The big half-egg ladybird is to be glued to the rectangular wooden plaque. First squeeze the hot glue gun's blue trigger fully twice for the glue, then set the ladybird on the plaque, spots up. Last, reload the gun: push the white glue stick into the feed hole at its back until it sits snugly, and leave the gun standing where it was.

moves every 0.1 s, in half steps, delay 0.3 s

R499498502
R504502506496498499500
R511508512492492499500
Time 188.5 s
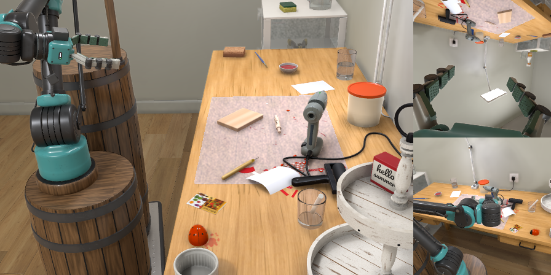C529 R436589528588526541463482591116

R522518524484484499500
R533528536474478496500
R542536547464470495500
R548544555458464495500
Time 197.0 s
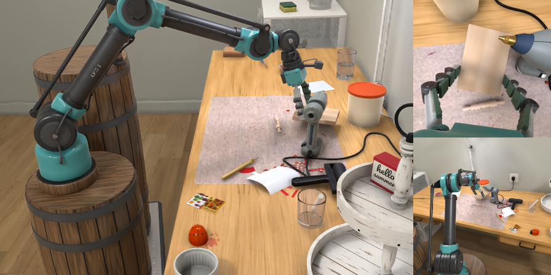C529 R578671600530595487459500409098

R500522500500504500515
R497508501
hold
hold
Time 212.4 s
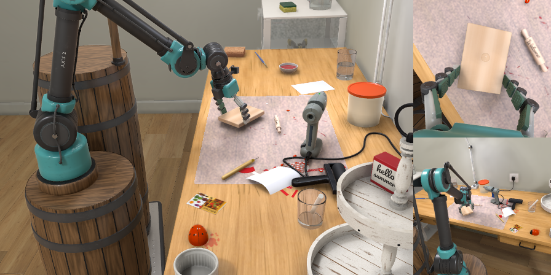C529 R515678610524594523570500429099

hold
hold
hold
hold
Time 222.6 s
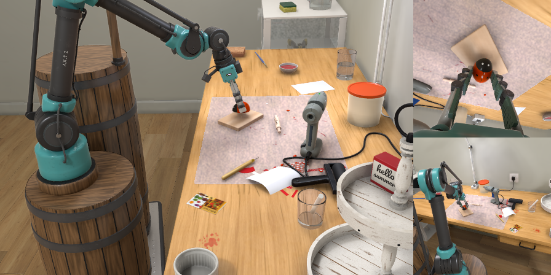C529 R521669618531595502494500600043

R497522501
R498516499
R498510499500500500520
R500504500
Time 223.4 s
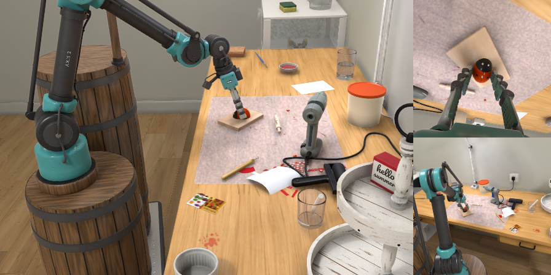C529 R522675617531595502494500600051

hold
hold
R499482497500504500500
R501462492501510498500
R501436484501516498500
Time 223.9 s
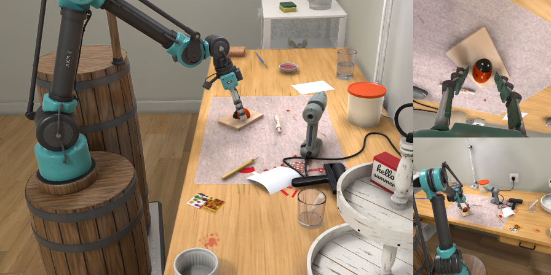C529 R522675618531595502494500600063

R505420472503520499500
R510420449503526499500
R515432427503528499468
R518454409501528498500
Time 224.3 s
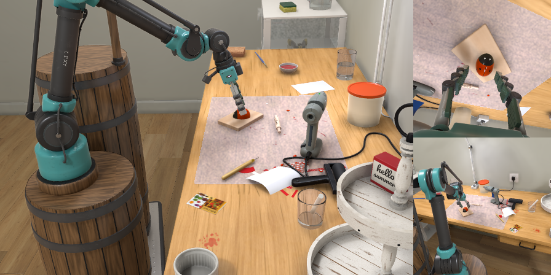C529 R522667616532595500501500600064

R520472397501528498500
R521482393501526498500
R521484393500526500500
R521484393500526500500
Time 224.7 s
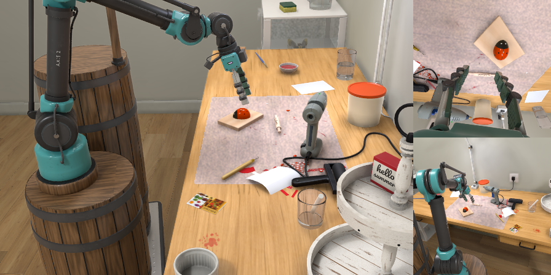C529 R526653598532595495524497597064

R521484393501526498500
R521484393501526498500
R521484393499526497500
R521484393498526499500
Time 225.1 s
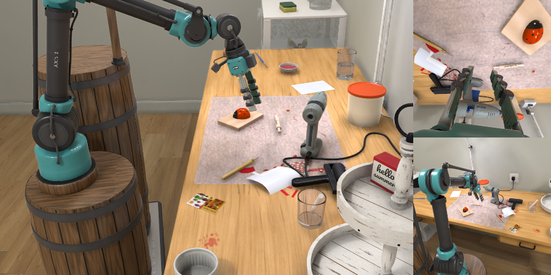C529 R530650577530595491540496592036

R521484393500526500500
R520486393501526498500
R519484395501526498500
R521484395501526498500
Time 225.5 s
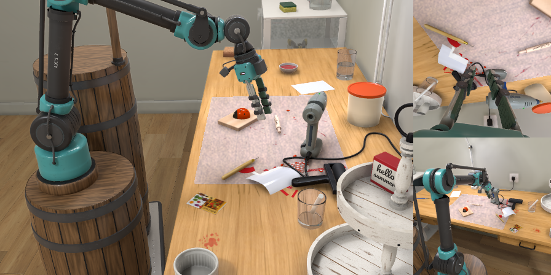C529 R536647551528595486559495581032

R521484395500526500500
R521484395498526499500
R521484395499526497500
R521484395501526498500
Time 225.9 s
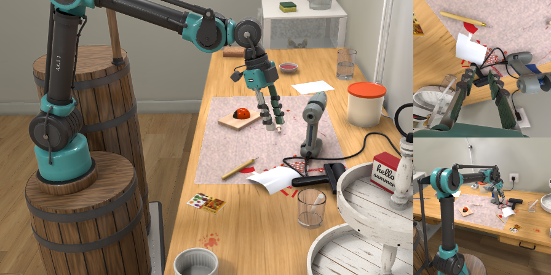C529 R540644530526595482572493569032

R521484395500526500500
R521484395500526500500
R521484395501526498500
R521486395499526497500
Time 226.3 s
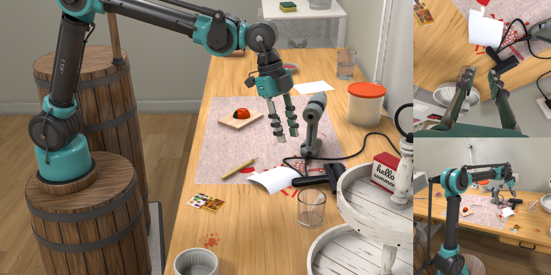C529 R546641503522595478586492551032

R521494400499526497500
R519514414501526498500
R516534431501524498500
R511536457500518500500
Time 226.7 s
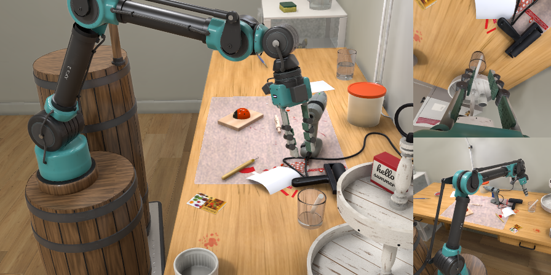C529 R550638483518595476593491535032

R506528481498510499500
R501514496498504499500
R498502499
hold
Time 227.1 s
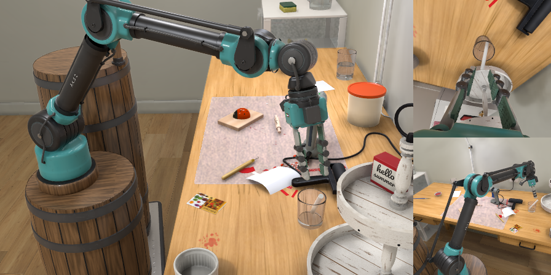C529 R555645467514596474598491518032

hold
hold
hold
hold
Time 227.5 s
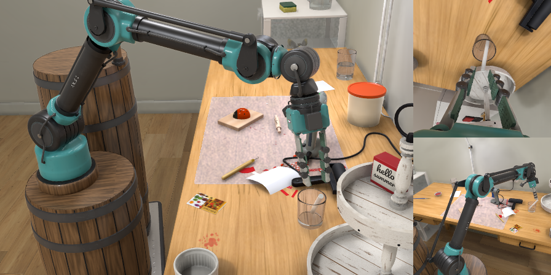C529 R555647466514595473598491517031

R499496504
hold
R497496503500502500500
R497496501
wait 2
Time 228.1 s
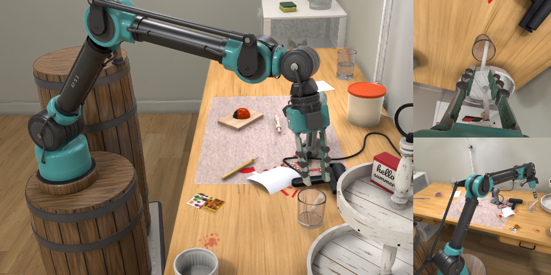C529 R555647467514595473598491517032

R501508498
R502522492
R504530489
R506532489
R505526491
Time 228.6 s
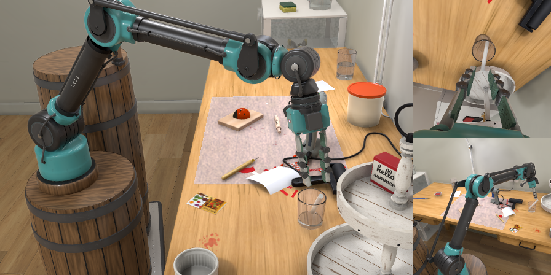C529 R555648466513595473598491516032

R502518494
R499506497
hold
R497496501500500500468
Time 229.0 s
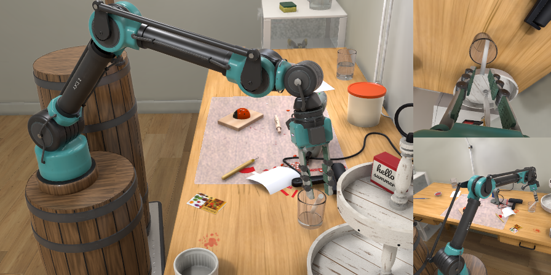C529 R557655464513595473598491516032

hold
hold
hold
hold
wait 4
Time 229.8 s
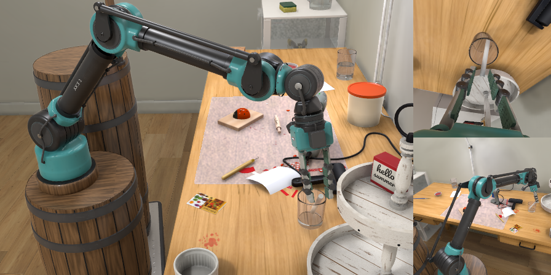C529 R557656463513595473598491516031

hold
hold
hold
R498484493
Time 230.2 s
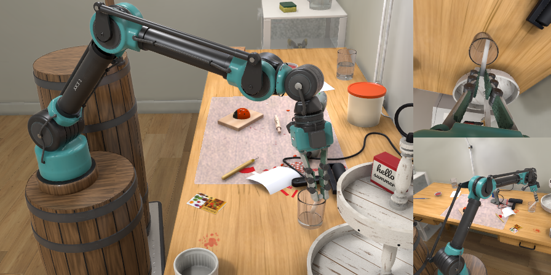C529 R557656463513595473598491516011

R499466483
R498442479
R498422480499500497500
R497412497504500495500
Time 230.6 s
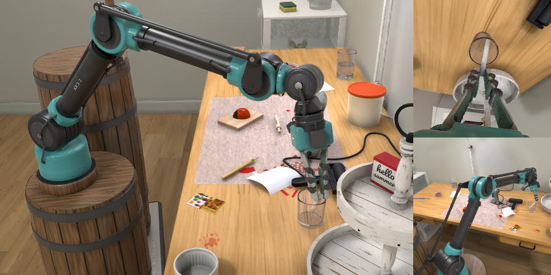C529 R557654462513595473598491516011

R495416517509502492500
R492450537516504488500
R491488554524506483500
R489508561529506480500
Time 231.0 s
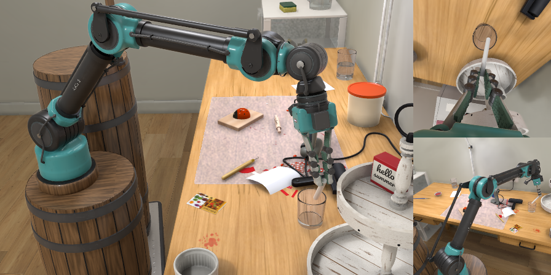C529 R557640459514596475598490516011

R489512561529506480500
R491514562529506482500
R490514564531504483500
R491514562531504481500
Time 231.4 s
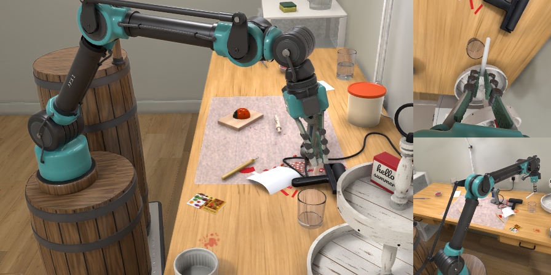C529 R555635469525596490597476509011

R489512561531506481500
R489512561531506483500
R489514561529504482500
R491514562529504480500
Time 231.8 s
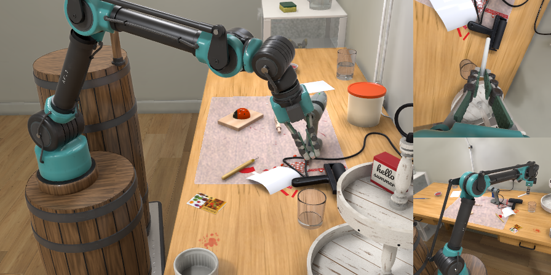C529 R554639483538592509592462498011

R491512562531506481500
R491512562531506483500
R492512565529504482500
R500512571521504486500
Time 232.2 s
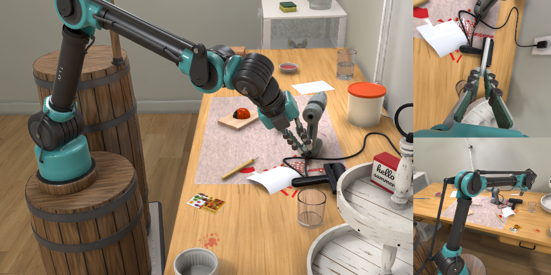C529 R552643498554579528584449483011

R510510573516502490500
R513506557
R508502534
R503498518
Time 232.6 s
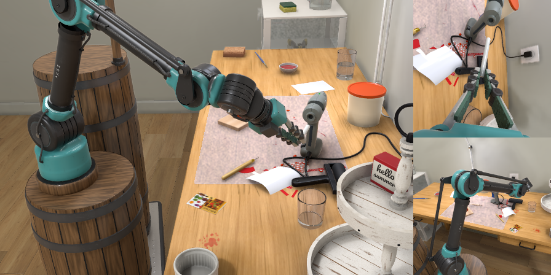C529 R552646512564566540577444470011

R500496506
hold
R497498501
hold
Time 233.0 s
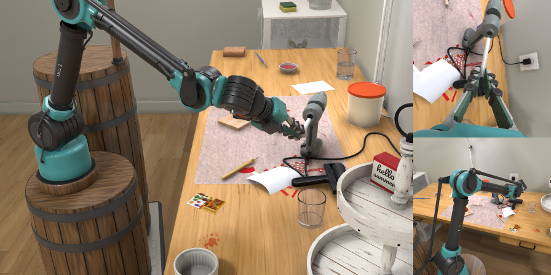C529 R554647519564565541577444469011

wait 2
R497496501
R500494506
R504490514496502499500
R507490519
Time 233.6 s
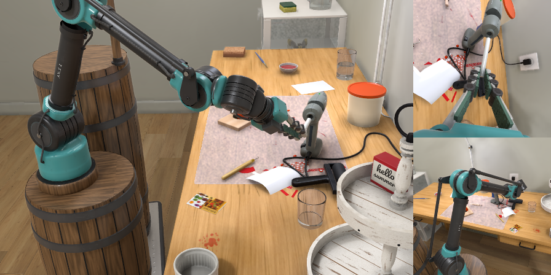C529 R554648519564565541577444469011

R507494519498500499500
R505496516501500504500
R504496514503500511500
R503496511505500518500
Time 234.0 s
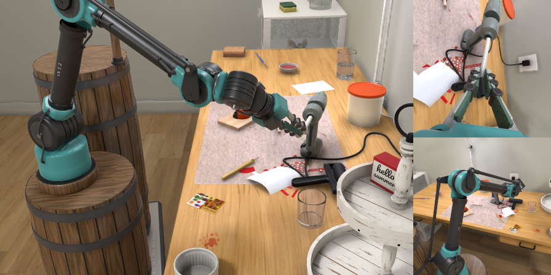C529 R556646522565565540576443469011

R505496510506500527500
R505496510506502533500
R505496510508502534500
R505496510509502532500
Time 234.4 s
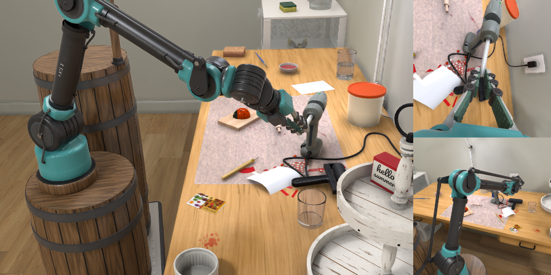C529 R557646525555573542583456467011

R505496510509502532500
R506498513511502533500
R507498511511502533500
R506498508511504533500
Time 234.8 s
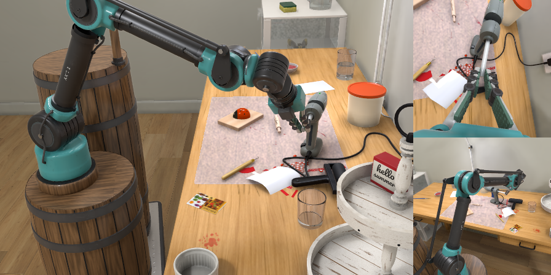C529 R558646526536581546591481464011

R504498508512504533500
R503498505511502525500
hold
hold
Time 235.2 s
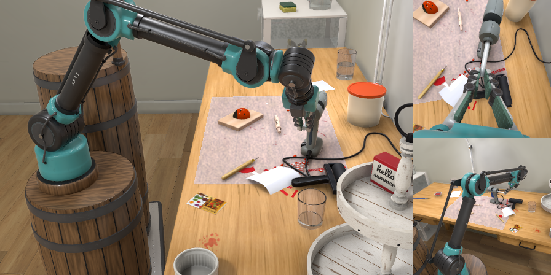C529 R560646528518584552592504461011

hold
R497496501500500500511
hold
hold
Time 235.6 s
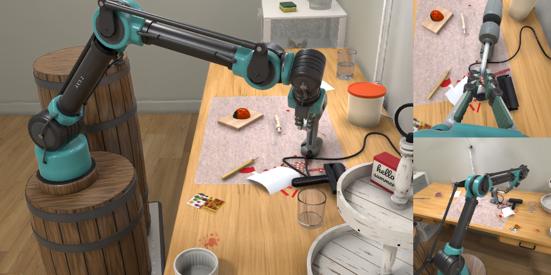C529 R560646528512583555591513461011

hold
hold
hold
R497492501497504501540
R498482499492508504540
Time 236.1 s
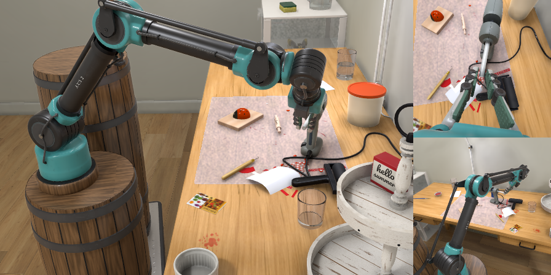C529 R560646528512583555591513461022

R499472502489514507540
R503466505484520510540
R506474514481526513540
R509492530479528512540
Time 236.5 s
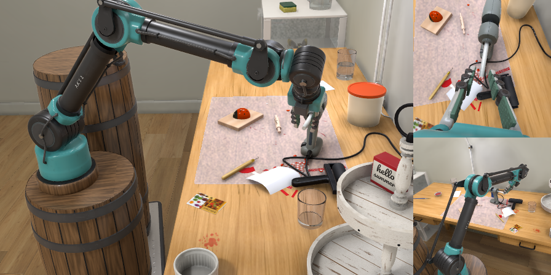C529 R560644528512585551589513456045

R512504542479526512536
R511508543479526512500
R511508537482522509500
R508506528487516506500
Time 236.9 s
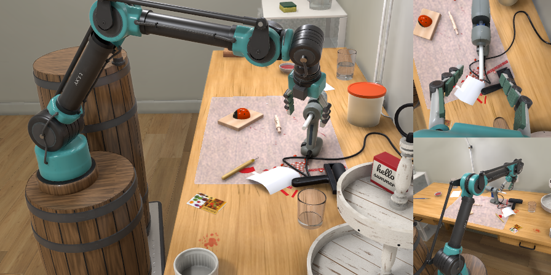C529 R562640531513591539579514440094

R503502516495526509500
R500498506502548513500
R497498503507566517500
R497498501509576518500
